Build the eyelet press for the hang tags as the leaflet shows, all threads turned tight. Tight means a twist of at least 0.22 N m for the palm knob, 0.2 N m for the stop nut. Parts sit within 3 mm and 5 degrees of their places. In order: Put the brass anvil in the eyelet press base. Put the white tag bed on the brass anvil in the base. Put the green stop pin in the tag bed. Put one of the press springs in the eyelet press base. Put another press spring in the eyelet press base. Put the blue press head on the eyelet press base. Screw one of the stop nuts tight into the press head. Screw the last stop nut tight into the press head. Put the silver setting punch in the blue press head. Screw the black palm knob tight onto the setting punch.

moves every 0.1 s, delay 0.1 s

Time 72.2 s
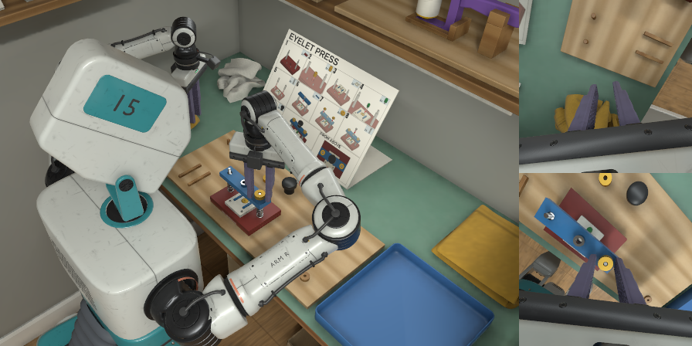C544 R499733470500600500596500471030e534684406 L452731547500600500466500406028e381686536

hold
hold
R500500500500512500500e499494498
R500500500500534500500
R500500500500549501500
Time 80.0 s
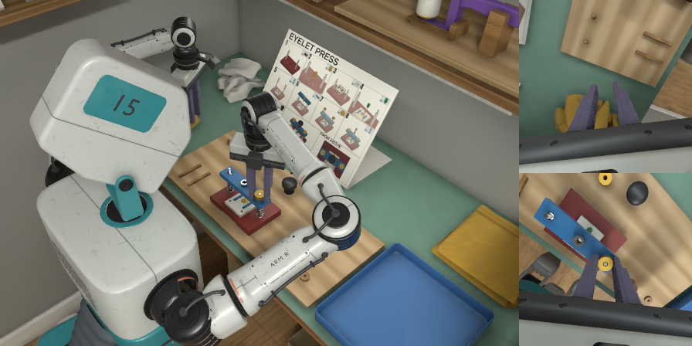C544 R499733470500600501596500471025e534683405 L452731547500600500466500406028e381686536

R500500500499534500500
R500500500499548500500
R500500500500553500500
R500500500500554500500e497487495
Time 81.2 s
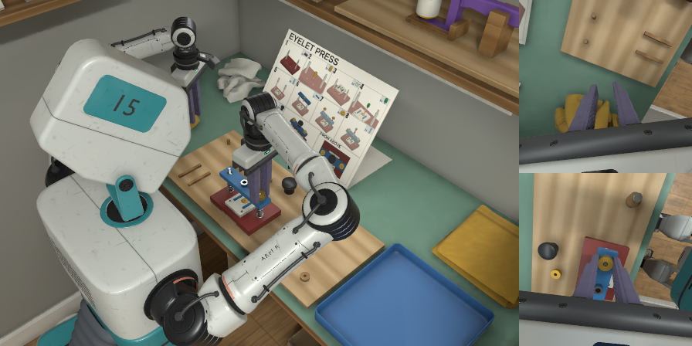C544 R499733470500600501424500435025e530671401 L452731547500600500466500406028e381686536

R500500499499553500500
R500500499499553501500
R500500499500554501500e490485496
R500500499500554500500
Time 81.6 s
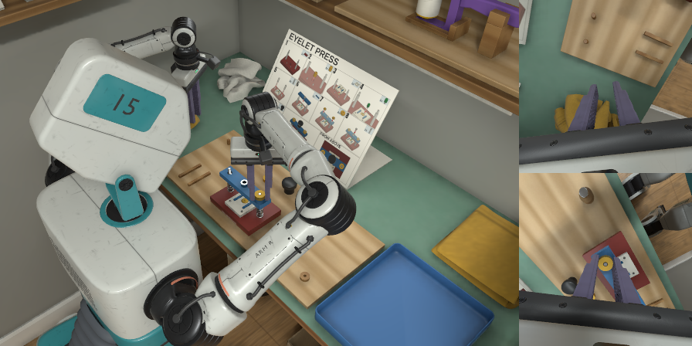C544 R499733470500600501401500510025e527665400 L452731547500600500466500406028e381686536

R500500499499553500500
R500500499499553501500
R500500499500553501500
R500500499500553500500e485483497
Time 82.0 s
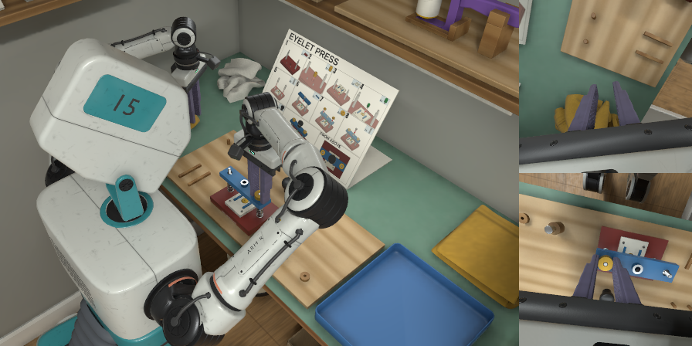C544 R499733470500600500438499579025e522659398 L452731547500600500466500406028e381686536

R500500499500554500500
R500500499500554500500
R500500500499553500500
R500500500499553500500
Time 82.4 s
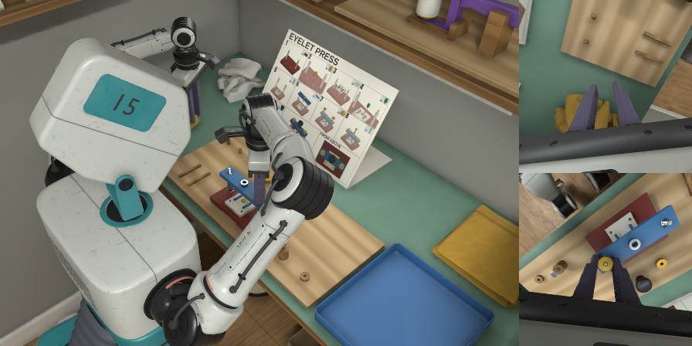C544 R499733470500600501514499599025e516652397 L452731547500600500466500406028e381686536

R500500500500553500500e478485500
R500500500500542500500
R500500500499520500500
R500500500500505500500
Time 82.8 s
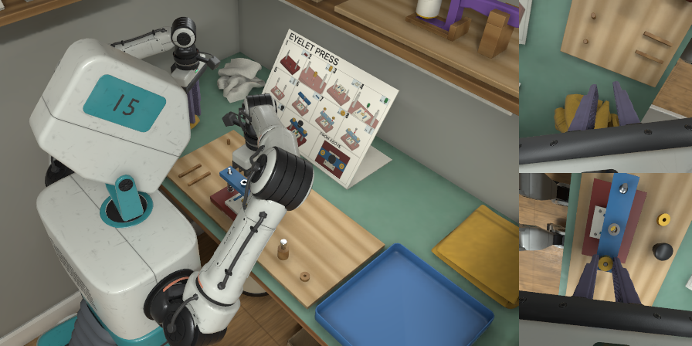C544 R499733470500600501573500569025e508647397 L452731547500600500466500406028e381686536

hold
hold
R500500500500499500510
R500500500500500500509
hold
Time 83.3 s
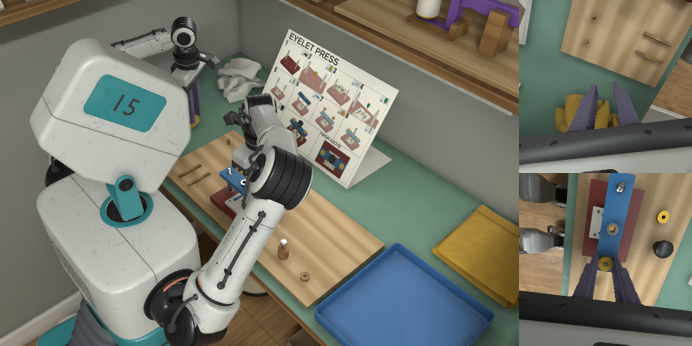C544 R499733470500600500573500568025e507646397 L452731547500600500466500406028e381686536

hold
hold
hold
R500500500500487500500
R500500500500466500500
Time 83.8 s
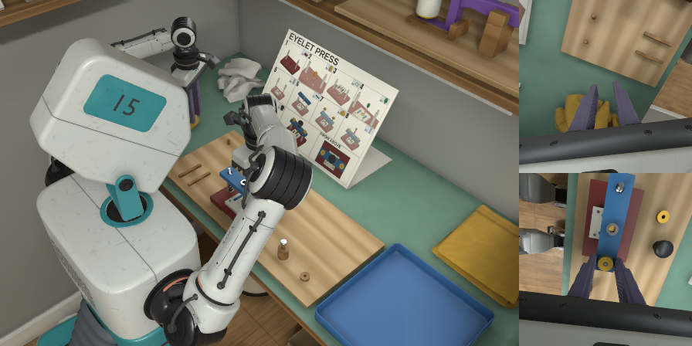C544 R499733470500600501572499569034e507646397 L452731547500600500466500406028e381686536

R500500500500452500500
R500500500500447500500
R500500500500447500500
R500500500500447500500
